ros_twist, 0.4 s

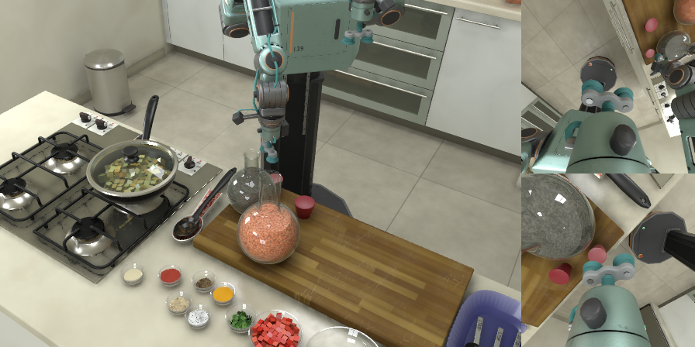R 515 -243 136, 0 -3 -100, -98 -17 1, 40. L 488 -19 433, 0 0 -100, 0 -100 0, 40. Camera 1607 -517 999, -75 17 -64, 21 98 1

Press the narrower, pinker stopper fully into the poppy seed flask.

right_twist: {linear: {x: 0.002, y: 0.021, z: -0.031}, angular: {x: 0.03, y: 0.02, z: 0.00}}
right_gripper: {position: 0.040}
left_twist: {linear: {x: 0.000, y: 0.000, z: 0.000}, angular: {x: 0.00, y: 0.00, z: 0.00}}
left_gripper: {position: 0.040}
